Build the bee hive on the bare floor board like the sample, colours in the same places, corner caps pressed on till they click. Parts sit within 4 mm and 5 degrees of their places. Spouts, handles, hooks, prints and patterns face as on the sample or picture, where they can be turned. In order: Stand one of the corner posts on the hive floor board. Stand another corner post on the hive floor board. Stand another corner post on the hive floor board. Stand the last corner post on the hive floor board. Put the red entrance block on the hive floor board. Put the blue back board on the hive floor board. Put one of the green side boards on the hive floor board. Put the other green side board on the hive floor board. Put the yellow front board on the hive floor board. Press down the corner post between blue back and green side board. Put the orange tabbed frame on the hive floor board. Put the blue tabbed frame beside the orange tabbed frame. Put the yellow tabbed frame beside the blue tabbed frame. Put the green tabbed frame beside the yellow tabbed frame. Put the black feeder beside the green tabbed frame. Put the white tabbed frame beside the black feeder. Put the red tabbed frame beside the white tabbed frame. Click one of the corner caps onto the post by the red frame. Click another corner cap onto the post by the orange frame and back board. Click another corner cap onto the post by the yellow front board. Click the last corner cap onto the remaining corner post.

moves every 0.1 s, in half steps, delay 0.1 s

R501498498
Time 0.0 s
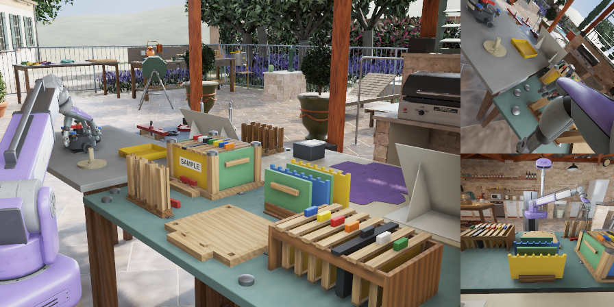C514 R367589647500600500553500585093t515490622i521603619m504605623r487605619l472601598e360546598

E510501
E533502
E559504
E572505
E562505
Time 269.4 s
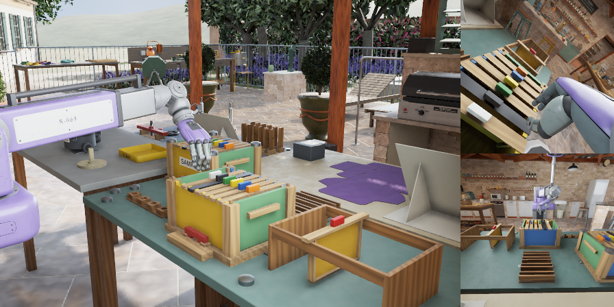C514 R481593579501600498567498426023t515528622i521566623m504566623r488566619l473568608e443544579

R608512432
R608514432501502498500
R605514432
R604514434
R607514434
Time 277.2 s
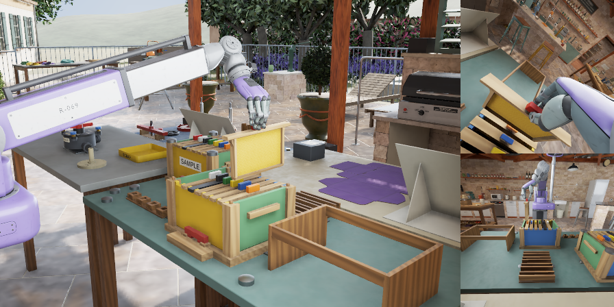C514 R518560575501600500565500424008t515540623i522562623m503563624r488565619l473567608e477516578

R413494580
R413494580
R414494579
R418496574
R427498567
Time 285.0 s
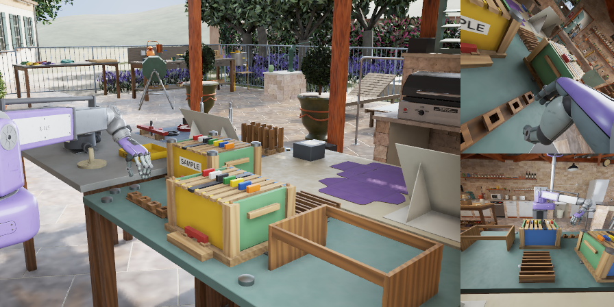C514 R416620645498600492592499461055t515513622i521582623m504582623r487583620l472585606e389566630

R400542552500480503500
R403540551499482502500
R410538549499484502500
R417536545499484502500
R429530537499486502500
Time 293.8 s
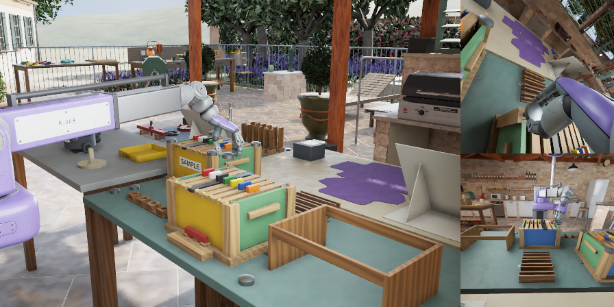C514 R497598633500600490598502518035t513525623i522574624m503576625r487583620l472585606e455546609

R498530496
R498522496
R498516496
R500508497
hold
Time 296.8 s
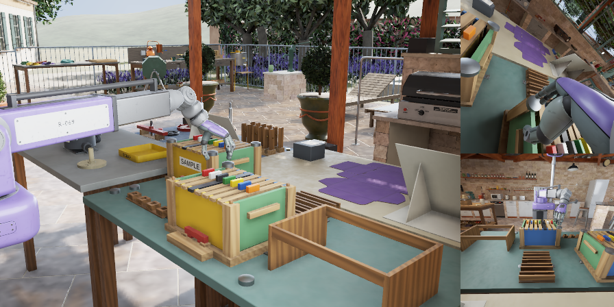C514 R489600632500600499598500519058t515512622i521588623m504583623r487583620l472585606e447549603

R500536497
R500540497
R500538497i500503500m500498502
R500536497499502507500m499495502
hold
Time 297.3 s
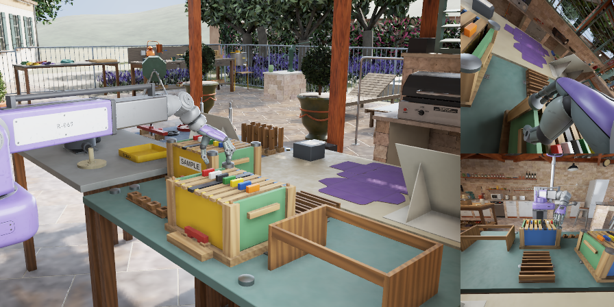C514 R488603631504600501598496519059t515512622i521589623m505583620r487583620l472585606e446553602

Rm498495502
hold
R500526497i500496500m500501503
R500512497i500495501
R498488499
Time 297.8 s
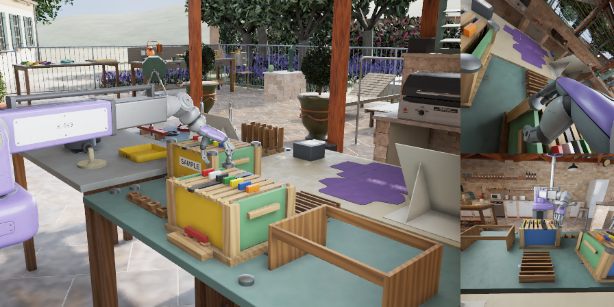C514 R489603632505600501598495519059t515512622i521591622m504581619r487583620l472585606e445554602

R497456500499500510500i499493501
R477450515499494507500t500504499i499497500
R442472540497482503500t501512498i499494500m500498500
R414508563496474502500t500499500i500503499m499500500
R405532571497470500500t500496501i500501500
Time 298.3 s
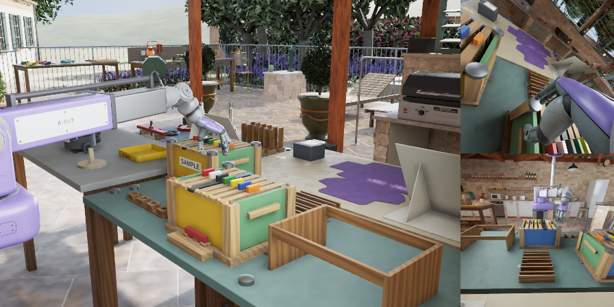C514 R484596635501600499597499523052t515516621i521583623m504583623r487583620l472585606e443547604

R405540571497470500500i501500500m500501500
R405544568498470499500i500498500
R405544568498470499500i500498500
R403544570498470499500
R405544571497470500500
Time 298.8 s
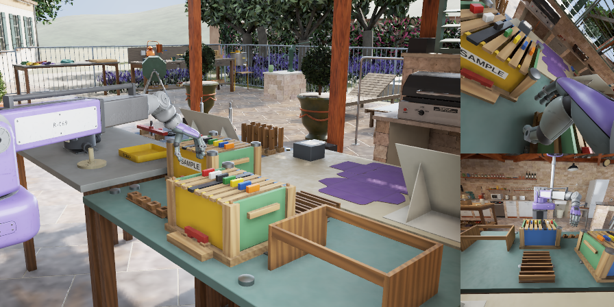C514 R461606653502600497588499547055t515512622i521583623m504583623r487583620l472585606e426555615

R405544571499470502500
R405544571500470500500
R406542567498472499500
R405542568498472499500
R405544568498470499500
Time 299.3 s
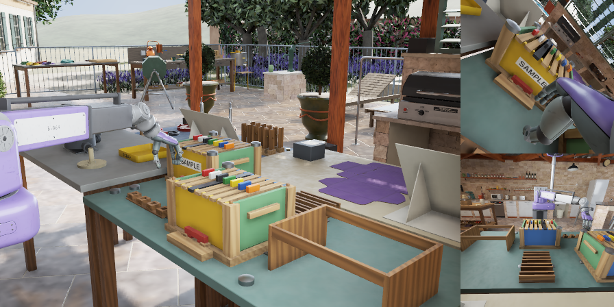C514 R437617670505600495574500567055t515512622i521582623m504583623r487583620l472585606e409564627

R406542570498470499500
R406542570498470499500
R407542568500472500500
R411540564501474498500
R423534556501476498500
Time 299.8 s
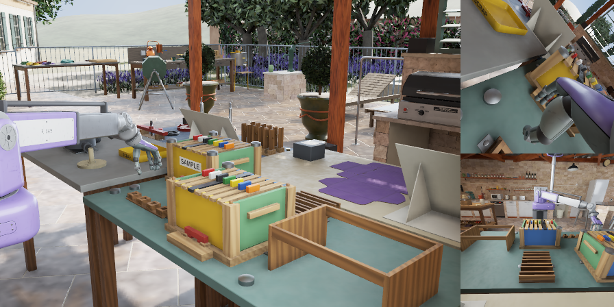C514 R414628688507600494556501583055t515512622i521582623m504583623r487583620l472585606e394574641

R436530548501480498500
R454520535500486500500
R468512522500490500500
R481504510500494500500
R493500502
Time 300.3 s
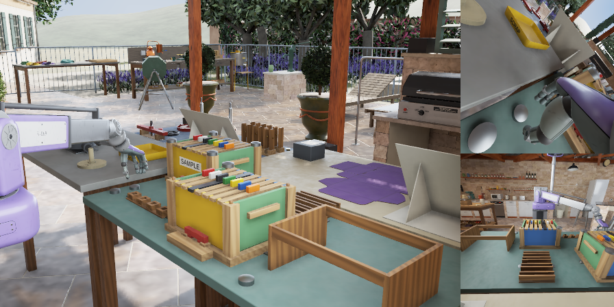C514 R400635699510599495543500590055t515512622i521582623m504583623r487583620l472585606e384580649

R498498499
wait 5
R501498498
hold
hold
hold
R503506500
R504518501
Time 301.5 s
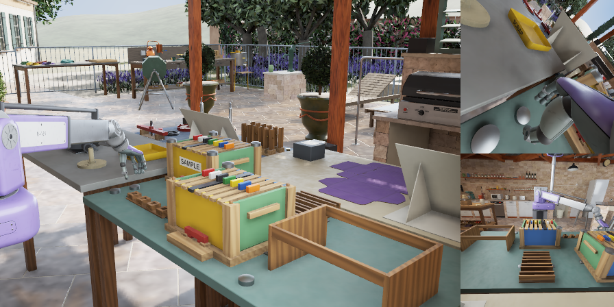C514 R399636699510599495542500591055t515512622i521582623m504583623r487583620l472585606e383580650

R506532500
R504542498
R503540500
R501534498
R500524497
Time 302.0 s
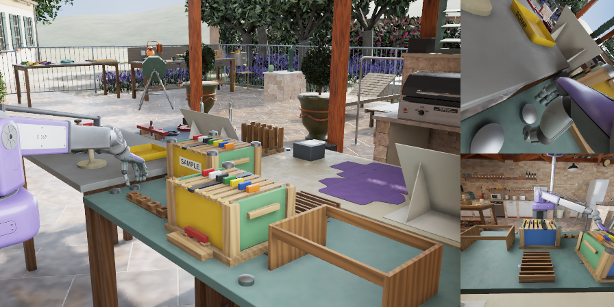C514 R400645700510599495542500591055t515512622i521582623m504583623r487583620l472585606e384587651

R500516497
R498508499
hold
hold
hold
Rt500515500i500491500m500494501
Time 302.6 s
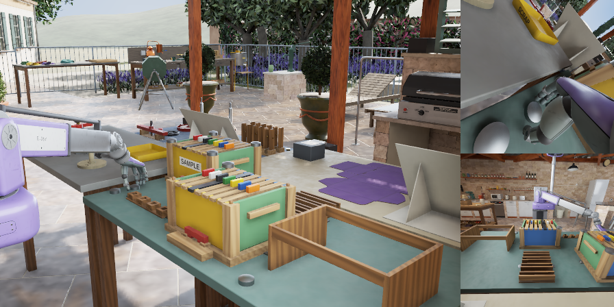C514 R400648700510599495542500591055t515512622i521582623m504583623r487583620l472585606e384591651

Rt500518500i501495501m499495502
Ri501495500m499495501
Rt500508499i500495500m500493500
R501498498t500508498i500492500m500492500
Ri500495500
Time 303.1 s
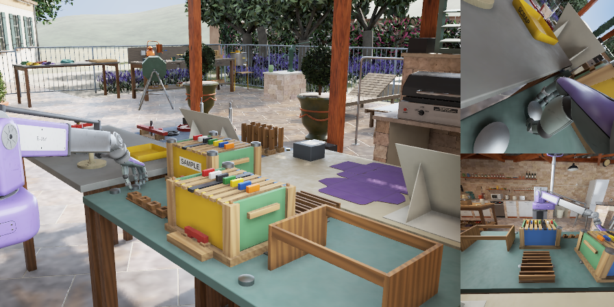C514 R400648700510599495542500591037t515526623i522577624m503577624r487583620l472585606e384591651

Rt499510497
Rt499513497i500497500m501495499
Rt499515497
Rt500517496
hold
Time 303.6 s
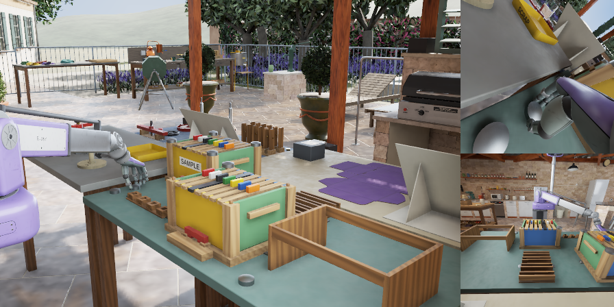C514 R400648700510599495542500591036t513526623i522576624m504577625r487583620l472585606e384591651

hold
R501486498
R501470498
R500442497
R501420496502498501500
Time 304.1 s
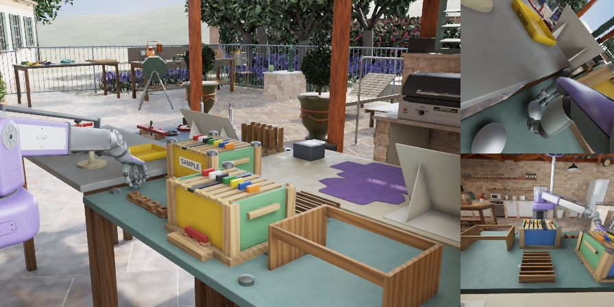C514 R400645700510599495542500591035t513527623i522578624m504578625r487583620l472585606e384589651

R509402489
R521394481
R545412460
R568436439500498500500
R585456425
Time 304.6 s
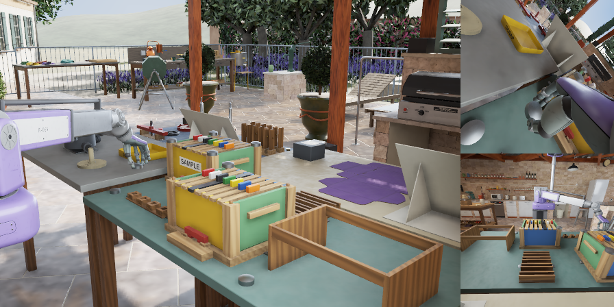C514 R406623695509599496541500591035t513527623i522578624m504578625r487583620l472585606e388571646

R592464421
R590470422
R589470421498498499500
R589472421
R589470421
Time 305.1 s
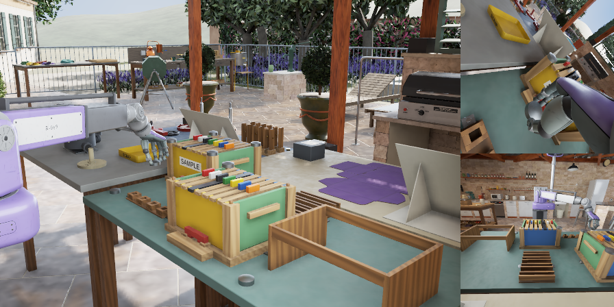C514 R428615676509599496539500592035t513527623i522578624m504578625r487583620l472585606e406563629

R590470422500500500500
R590468422
R590470422500498500500
R590470419
R589470421
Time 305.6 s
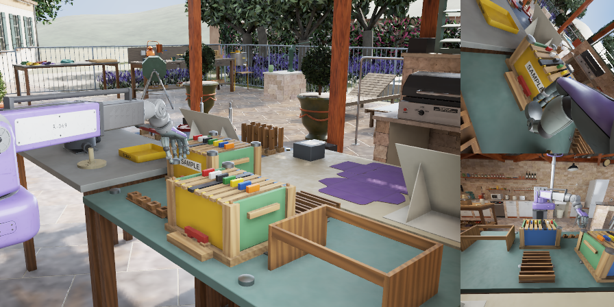C514 R449609658509600496538500593035t513527623i522578624m504578625r487583620l472585606e424558612

R589470421
R590470422
R589470421498498499500
R589470421
R590468419500498500500
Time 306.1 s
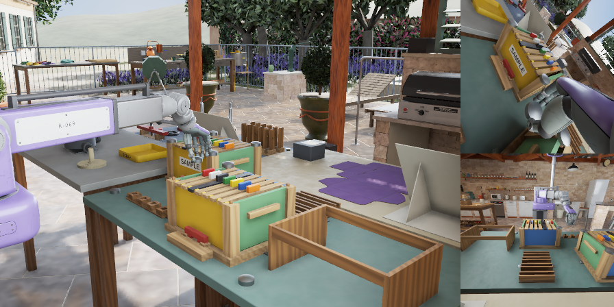C514 R471602639509599496537500593035t513527623i522578624m504578625r487583620l472585606e443552595

R590470422
R590470419
R589470421
R589470421498498499500
R590470422
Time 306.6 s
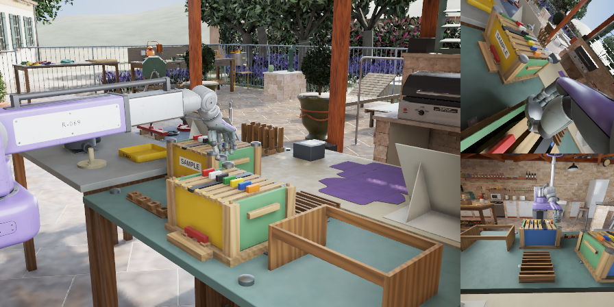C514 R493595620509600497536500593035t513527623i522578624m504578625r487583620l472585606e461546579

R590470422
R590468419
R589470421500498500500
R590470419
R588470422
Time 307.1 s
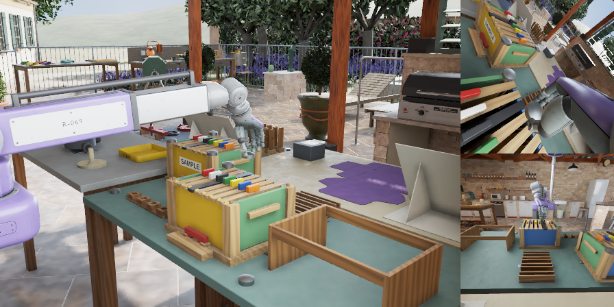C514 R515588602509600497535500594035t513527623i522578624m504578625r487583620l472585606e481540564

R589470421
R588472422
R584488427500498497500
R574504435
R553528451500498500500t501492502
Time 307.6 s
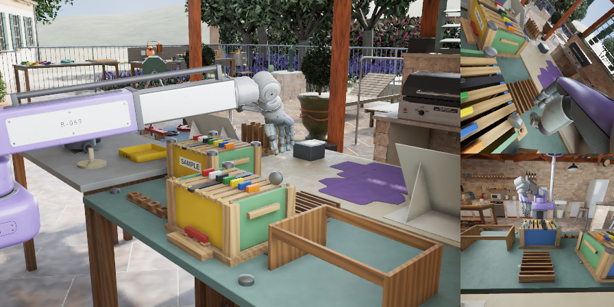C514 R536583584510599497534500594018t514540619i522574624m504572624r487583620l472585606e501535549

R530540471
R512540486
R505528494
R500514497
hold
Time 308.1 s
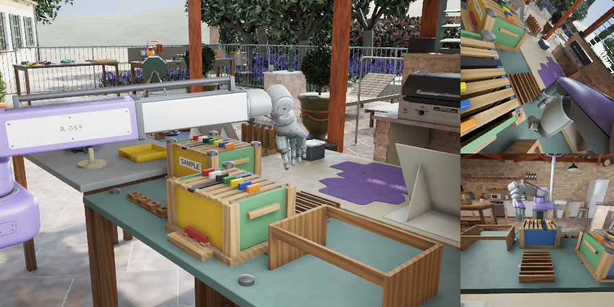C514 R543592578509600497533500594026t515531622i522573624m504571624r487583620l472585606e509542543

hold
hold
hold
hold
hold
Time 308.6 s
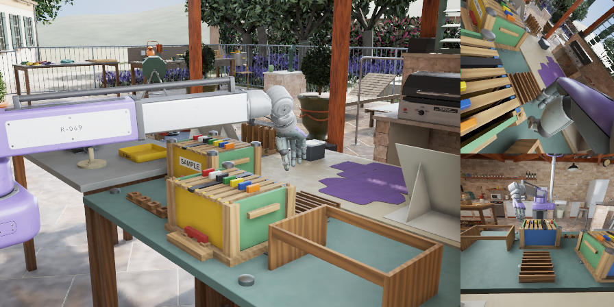C514 R542592578509600497533500594027t515530622i522573624m504571624r487583620l472585606e508543543

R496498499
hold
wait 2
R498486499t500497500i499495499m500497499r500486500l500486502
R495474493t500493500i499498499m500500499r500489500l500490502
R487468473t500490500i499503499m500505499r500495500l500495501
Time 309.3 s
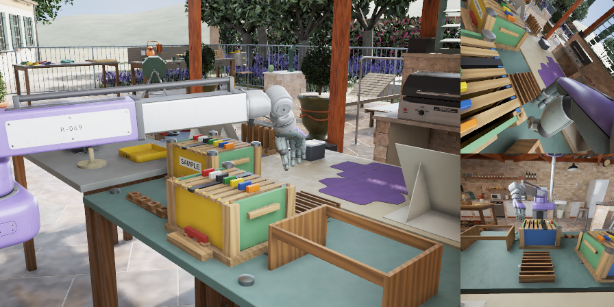C514 R542591579509600497533500594026t515530622i522572624m504570624r487580620l472582606e508542543

R473474448t500489500i500509500m500509500r500506500l500505499
R460498426500502500500t501489500i500510500m500511500r500510500l500509498
R452526411500504500500t501491500i500508500m500508500
R452546406l500504499
R450554405500504500500l501500500
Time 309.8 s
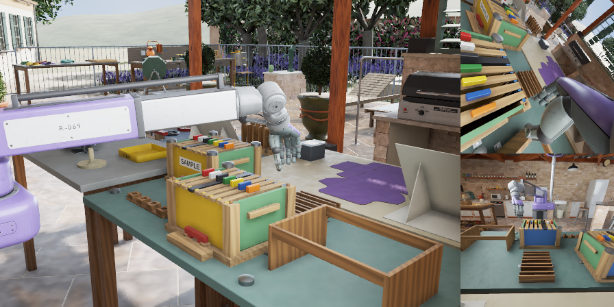C514 R536589566510599497534500594051t515515622i521580623m504581623r487581620l472583606e501541532

R450552407
R450554405
R452554406499502502500l500501500
R452554409499504502500
R450552407
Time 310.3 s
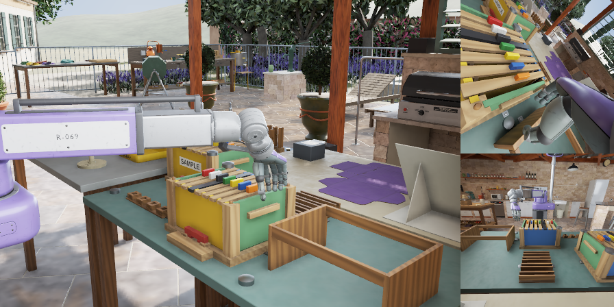C514 R524603543510599497537499593055t515512622i521582623m504582623r487582620l473583606e488552512

R452554406498504499500
R453560410
R458568420499504502500
R467576437
R477578454499502502500
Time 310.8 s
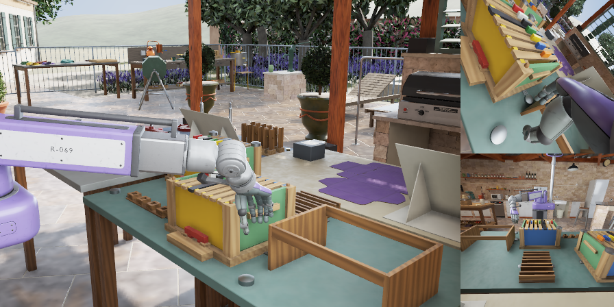C514 R513617522510599497539499592055t515512622i521582623m504582623r487582620l473584606e475564495

R485572474
R492560485498502499500
R497542495
R498528499
R499514502
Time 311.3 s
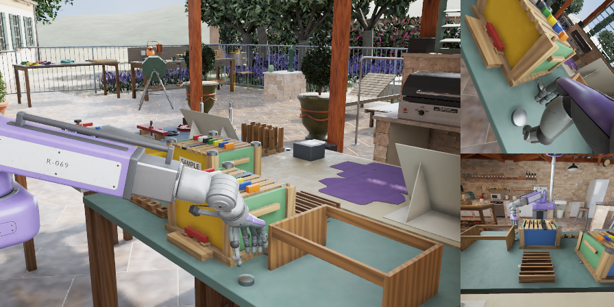C514 R509633515510599496541499591055t515512622i521582623m504582623r487582620l473584606e472577489

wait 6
R500500500
hold
hold
hold
R501508498
R501520498500502500500
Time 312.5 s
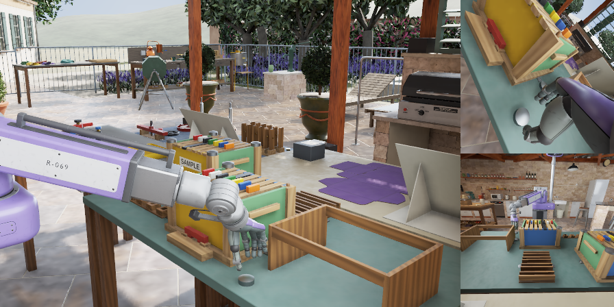C514 R509636515510599496541500591055t515512622i521582623m504582623r487582620l473584606e472579490

R501536498
R500544500
R500544500
R500536500
R498526499
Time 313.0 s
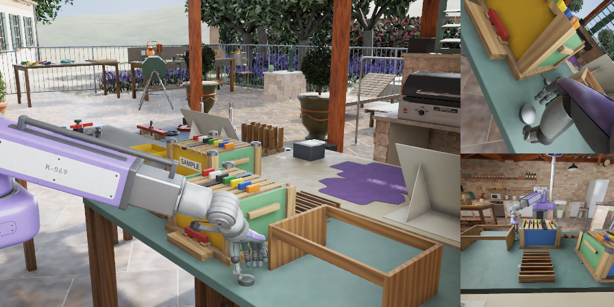C514 R510644515510599496542500591055t515512622i521582623m504582623r487582620l473584606e473586490

R498518499
hold
R500504500
hold
hold
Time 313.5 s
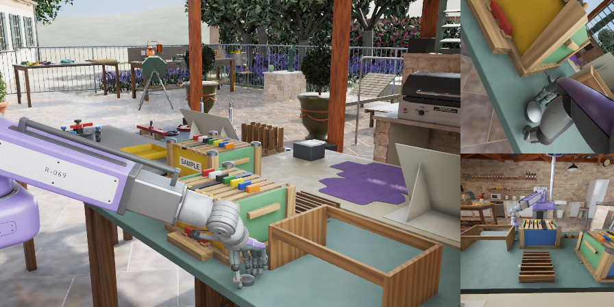C514 R510648515510599496542500591055t515512622i521582623m504582623r487582620l473584606e473589490

hold
Rt500515500i501493501m500493501
Rt500518500i501495501m499494501
Ri501495501m499494501
Ri500490500m500493500
Rt500509498i499489500m501492500
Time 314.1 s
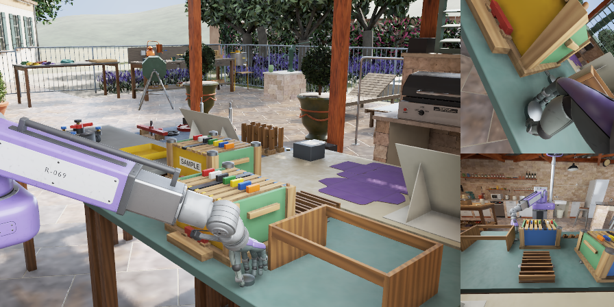C514 R510648515510599496542500591037t515526623i522578624m503577624r487582620l473584606e473590490

Rt499509498m501491499
Rt498512497m501490498
Rt499515497m500489497
Rt499517496
Rt501519496
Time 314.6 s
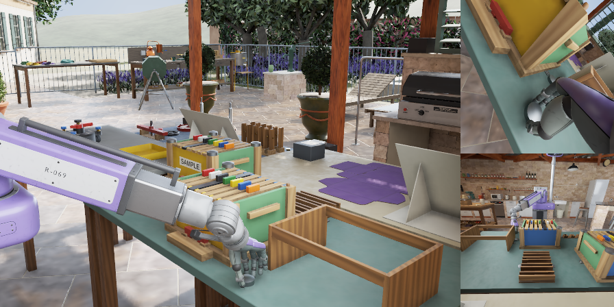C514 R510648515510599496542500591035t513523623i522573624m504573625r487582620l473584606e473589490

hold
hold
R500486500
R500470500
R500442500
R500416500
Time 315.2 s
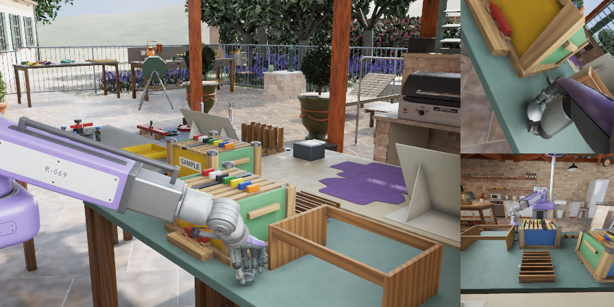C514 R510646515510599496542500591035t513523624i521573624m503573624r487582620l473584606e473587490

R499394502502498501500
R502384507
R513386527500496500500
R527400555500496500500
R542422580500496500500
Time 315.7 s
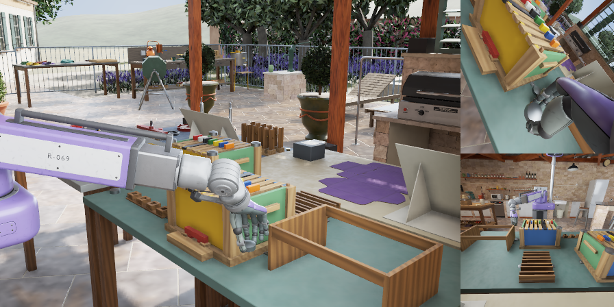C514 R510622517510599496540500591035t513523624i521573624m503573624r487582620l473584606e473568491

R550440598500496500500
R555454605500496500500
R552458605
R554460607503496500500
R552458605
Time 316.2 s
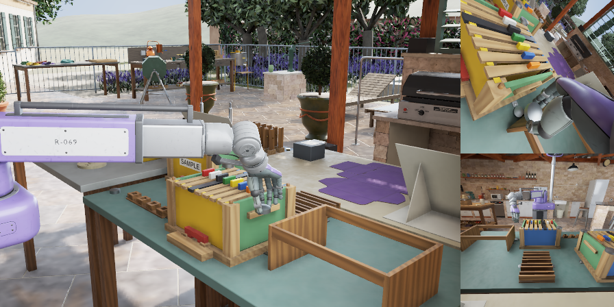C514 R522607539509599495538501593035t513523624i521573624m503573624r487582620l473584606e486555510

R555458605501496498500
R553458604
R550460598501496498500
R545464592
R538468575
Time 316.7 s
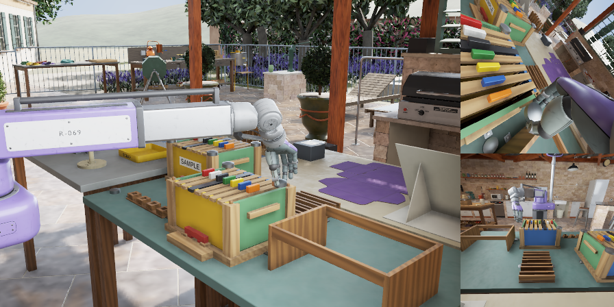C514 R535598565509599496535501594035t513523624i521573624m503573624r487582620l473584606e500547532

R530474560501498498500
R520482541
R512488526
R505492512
hold
